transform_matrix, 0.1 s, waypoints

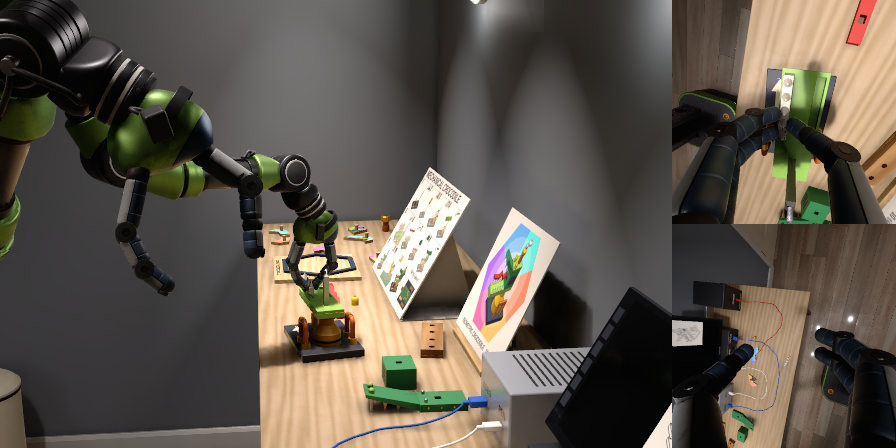R 424 -463 444, 33 -23 -92, -93 -26 -27, 66, tips 0 -42 145, 12 41 147, -12 41 147. L 557 519 125, -11 8 -99, 98 20 -9, 5, tips 0 10 145, 12 -12 146, -12 -12 146. Base. Camera 479 -1227 650, 7 97 -23, 100 -8 -1
right matrix: 0.172 -0.929 0.328 0.424 -0.938 -0.257 -0.233 -0.463 0.301 -0.268 -0.915 0.444; gripper: 0.066; thumb: 0.000 -0.042 0.145; index: 0.012 0.041 0.147; middle: -0.012 0.041 0.147
left matrix: -0.188 0.976 -0.110 0.557 0.978 0.197 0.075 0.519 0.095 -0.094 -0.991 0.125; gripper: 0.005; thumb: 0.000 0.010 0.145; index: 0.012 -0.012 0.146; middle: -0.012 -0.012 0.146
base: 0.000 0.000 0.000

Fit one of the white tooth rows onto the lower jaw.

right matrix: 0.172 -0.929 0.329 0.424 -0.938 -0.257 -0.233 -0.463 0.301 -0.268 -0.915 0.444
left matrix: -0.196 0.980 0.032 0.555 0.980 0.195 0.037 0.519 0.030 0.039 -0.999 0.123; gripper: 0.000; thumb: 0.000 0.001 0.141; index: 0.012 -0.003 0.143; middle: -0.012 -0.005 0.143
